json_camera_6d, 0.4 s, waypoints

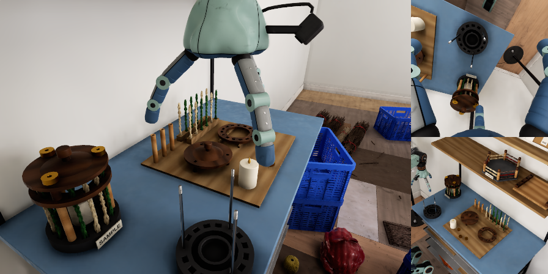R 23 -18 327, 1 89 46, -61 37 -70, 142, tips 0 -96 137, 83 48 138, -83 48 138. Base. Camera 1258, 0 -88 -47
{"arm": {"position": [0.023, -0.018, 0.327], "rotation": [0.789, 0.280, -0.547, -0.614, 0.371, -0.697], "gripper": 0.142, "thumb": [0.000, -0.096, 0.137], "index": [0.083, 0.048, 0.138], "middle": [-0.083, 0.048, 0.138]}, "base": [0.000, 0.000, 0.000]}

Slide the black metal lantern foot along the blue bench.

{"arm": {"position": [0.023, -0.018, 0.327], "rotation": [0.789, 0.279, -0.547, -0.614, 0.370, -0.697], "gripper": 0.142, "thumb": [0.000, -0.096, 0.137], "index": [0.084, 0.048, 0.138], "middle": [-0.084, 0.048, 0.138]}, "base": [0.040, -0.065, 0.055]}
